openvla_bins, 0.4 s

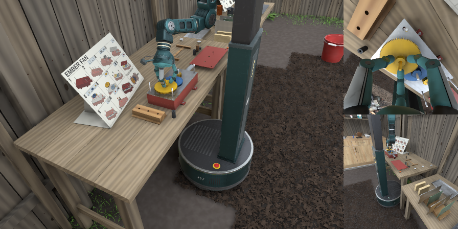R -30 -156 1150, 5 77 64, 24 -63 74, 34, tips 0 -25 153, 22 13 153, -21 12 152. Base. Camera 1543, -6 -77 -64

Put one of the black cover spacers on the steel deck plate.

129 107 88 129 126 125 59 128 128 128 128 128 128 128 128 128 128 128 128
